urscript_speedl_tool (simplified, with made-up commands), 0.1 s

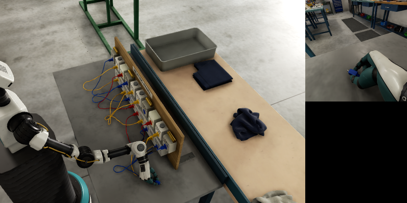R 81 1484 778, 62 77 -16, -25 0 -97, 3, tips 16 35 124, 16 61 125, 7 43 65, -10 41 57, -21 40 52. Base. Camera 1506, 3 72 69, 100 -4 0

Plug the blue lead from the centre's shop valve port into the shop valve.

speedl(in_tool([0.071, 0.018, -0.151, 0.28, 0.00, -0.32]), a=5)
rq_move(255)
set_thumb([-0.004, 0.011, 0.002])
set_index([0.000, 0.000, 0.000])
set_middle([0.000, 0.010, -0.004])
set_ring([-0.009, 0.008, -0.007])
set_little([0.000, 0.000, 0.000])
set_base([0.000, 0.000, 0.00])
